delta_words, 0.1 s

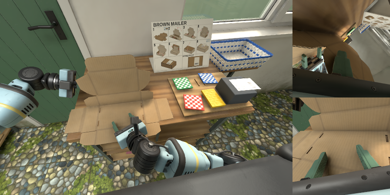R -105 456 246, -51 37 78, 84 1 54, 70. L -240 366 366, 93 34 13, 20 -79 58, 0. Base. Head -10 50. Camera 473, 0 77 64, 100 0 0

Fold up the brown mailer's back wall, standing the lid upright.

R right 1 down 12 tipnear 2 tipright 1 L right 12 down 11 near 31 tipaway 8 cw 6 tipleft 5 open 1 B500500500 E501499
